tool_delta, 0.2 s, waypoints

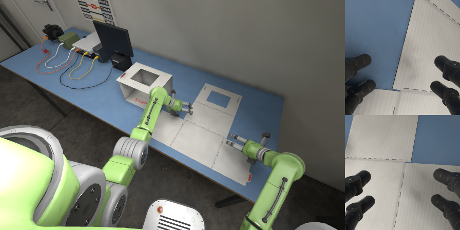R 315 667 304, -22 74 64, 85 47 -25, 76, tips 18 -46 146, 18 46 147, -18 46 147, -18 -46 147. L 69 725 540, 55 81 22, 83 -51 -21, 76, tips 18 46 146, 18 -46 146, -18 -43 146, -18 46 146. Base. Camera 767, 0 82 58, 100 0 0

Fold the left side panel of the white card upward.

R506524491497498509501t500500500i500500500m500500500r500500500 L487497495500500500499t500500500i500500500m500495501r500500500 B500500500
